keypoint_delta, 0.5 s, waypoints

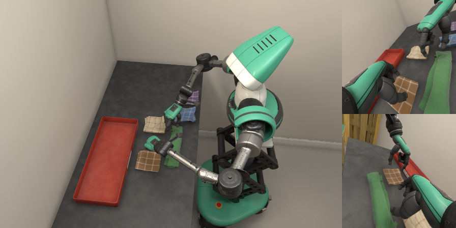R 8 1269 1062, -3 97 -23, -76 -17 -63, 35, tips 15 12 124, 15 81 125, 6 43 74, -10 40 66, -21 39 60. L -78 1268 923, 3 98 21, 65 14 -75, 34, tips 15 -13 124, 15 -81 126, 6 -43 74, -10 -40 66, -21 -39 60. Base. Camera 2229, 0 74 68, 100 0 0

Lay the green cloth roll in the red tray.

R518518529515488448482494494t500497500i500503500m500500500r500500500l500500500 L549518500523490545486494511t500504500i500497500m500500500r500500500l500500500 B500500500
